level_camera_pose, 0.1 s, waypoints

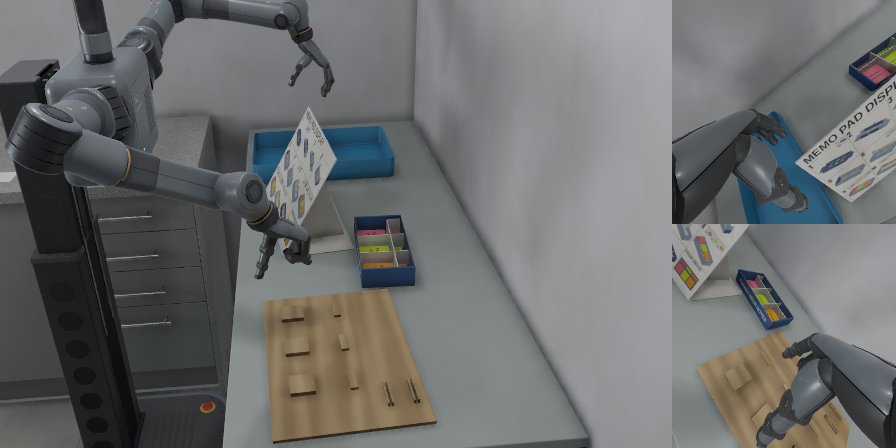R -123 735 1182, -8 100 -5, 86 9 50, 71, tips 17 -13 122, 29 105 124, 6 43 75, -13 40 67. L -96 580 1939, -34 94 -4, -93 -34 -10, 83, tips 16 3 124, 28 -96 124, 6 -96 125, -17 -96 121. Base. Camera 909, -1 47 88, 100 3 0
R469684546492600495586509550071t500500500i500500500m500500500r500500500 L476645735466594496407466490083t500500500i500500500m500500500r500500500 B500500500

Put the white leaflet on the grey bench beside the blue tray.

done
